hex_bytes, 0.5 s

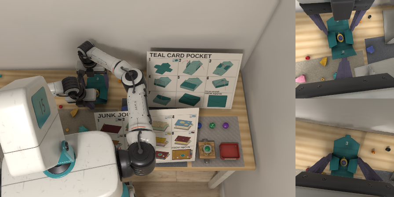R -270 1315 707, 0 99 -14, 100 0 0, 106. L -272 1277 574, 14 99 10, 99 -14 -1, 0. Base. Camera 2151, -1 90 43, 100 1 0

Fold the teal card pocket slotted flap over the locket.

8008008008008008002BD8B57919415B68957EEFF0800800800
